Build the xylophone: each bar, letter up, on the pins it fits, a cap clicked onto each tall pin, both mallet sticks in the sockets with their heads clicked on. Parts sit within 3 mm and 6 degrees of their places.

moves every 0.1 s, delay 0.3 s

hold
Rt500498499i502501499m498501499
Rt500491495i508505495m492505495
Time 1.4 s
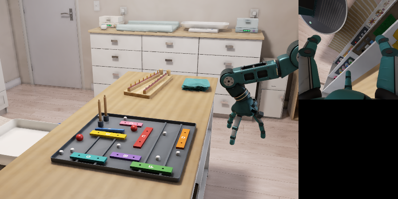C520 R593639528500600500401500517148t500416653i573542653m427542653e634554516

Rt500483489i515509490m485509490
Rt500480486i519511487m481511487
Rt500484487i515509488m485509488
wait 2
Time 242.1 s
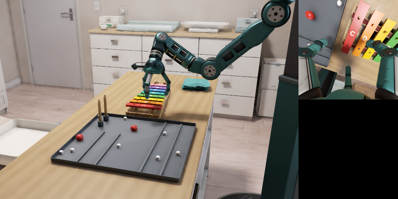C520 R505613581497599490542510590104t500434653i551529653m451529653e570586584

R507505469502507499500t500509500i490494500m510494500
R507506469502507499500t500509500i489494500m511494500
R507508469501507499500t500510500i489494500m511494500
R507510470501507499500t500512500i489494500m511494500
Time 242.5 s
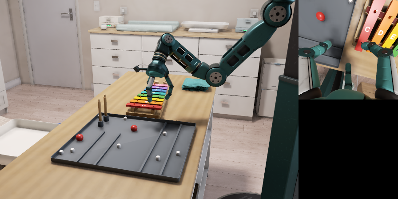C520 R508613568496600494551507586080t500444653i539523653m462522653e573591576

R507512471502507499500t500512500i489493500m511494500
R507513471502506499500t500513499i490494499m505497499
R507514471501506499500t500513499i494497499m505497499
R506514472501506499500t500513500i497498500m503498500
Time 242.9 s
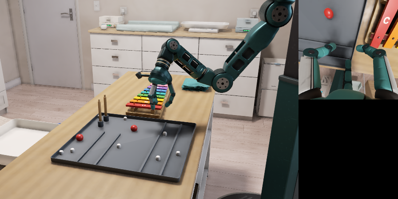C520 R511617554498600496560504580052t500457653i527516653m474515653e578595568

R506514474501505499500t500509500m501500500
R506513477501504500500t500502499i494497498m505497498
R505512480501504500500t500502500i499500500m501500500
R504510483500503500500t500502499i498499499m501499499
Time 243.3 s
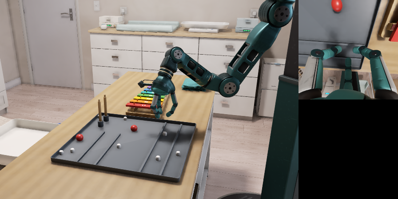C520 R513623542499600499567501574031t500473653i520511653m480511652e583598562

R503509486500502500500t500506498i496498498m504498498
R503508490t500501501i502501501m499500501
R502506494500501500500t500501500i499500500m501500500
R501505497t500503500i496498499m504498499
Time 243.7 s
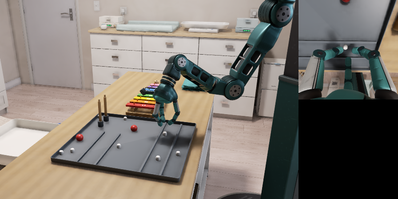C520 R515628534500600500571500570026t500476652i517510652m482510652e586599558

R500503498t500501501i502501501m498501501
Rt500500501
hold
hold
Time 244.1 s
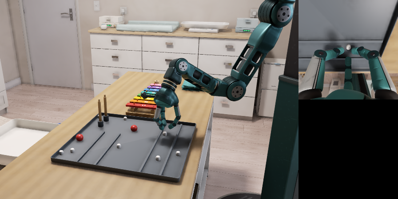C520 R516631531500600500572500569020t500480652i515508651m485509651e588600556

hold
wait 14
R500504501
R501510501500500499500
R501513501
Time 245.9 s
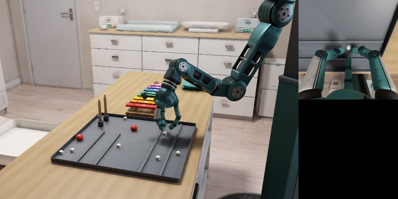C520 R516631531500600500572500570026t500479653i518511653m481511652e588600556

R500514501
R500512501
R501509501
R500505500
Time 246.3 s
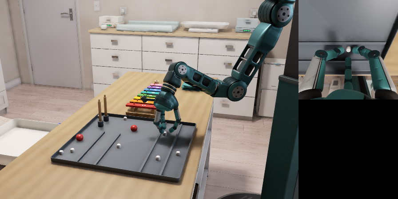C520 R516635531501600500572500570026t500479653i518511653m481511652e589601557

hold
hold
Rt500503500i497498500m502499500
Rt500506500i495497500m504497500
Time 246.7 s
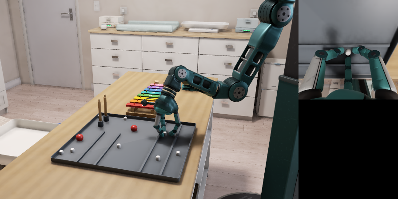C520 R516638532501600500572500570026t500479653i518511653m481511652e590601557

hold
Rt500506500i495497500m505497500
Rt500506500i495497500m505497500
Rt500501500i499499500m505497500
Rm505497500
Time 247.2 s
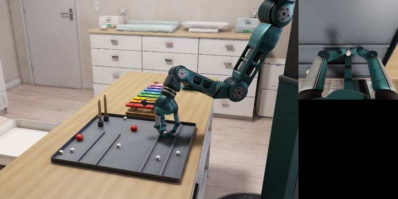C520 R516638532501600500572500570017t500484653i514508653m485509653e590601557

Rt500506497i493496496m504497497
Rt500511496i488493494m508495495
Rt500510496
hold
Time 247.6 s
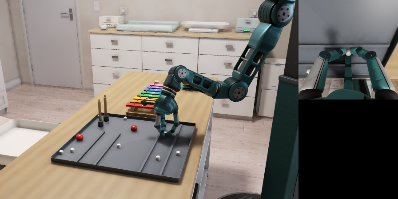C520 R516638531501600500572500570013t500485653i514508654m488507654e590601557

hold
R500493506
R498485513500501500500
R495479526500503500500
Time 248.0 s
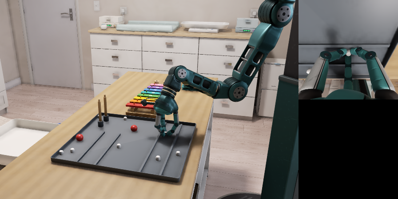C520 R516638531501600500572500570011t500487653i513507653m489507653e590601557

R493477538500506500500
R490476549500509500500
R489476556500510500500
R489477559501511500500
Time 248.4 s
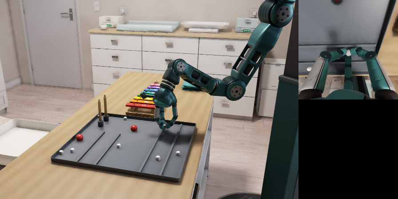C520 R515632540500600500574500567011t500487653i513507653m489507653e588601559

R488478560501512500500
R489481560500512499500t500510495i488492493m509495494
R491484561500512499500t500509496i490493494m508496495
R493488562501513500500i490493494
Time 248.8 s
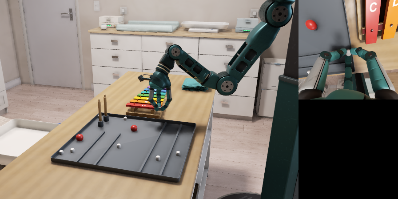C520 R510622564500600500584500555011t500487653i513507653m489507653e583598567

R494492562501514500500i490493494m507496496
R495495563501514500500i490493494
R497498564501513500500i489492494m508496496
R499500564501513500500i490492495
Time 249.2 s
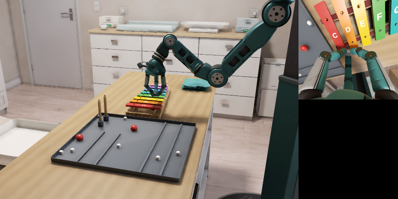C520 R507615591501600500593500538011t500487653i513507653m489507652e577593579

R500500563500514500500t500510495i489492493m509495495
R501499563500514501500i487491493m510495495
R501500564501513501500t500511494i486490492m511494494
R502501564501512500500i486490492
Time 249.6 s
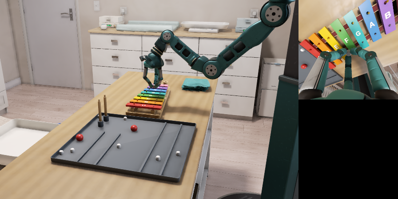C520 R506615618501600500598499518011t500487653i513507653m489507652e574587591

R502503562501511500500i487490492
R501508554501510501500i487490492
R500512543501508501500i487490492
R499513527501504500500i487490492
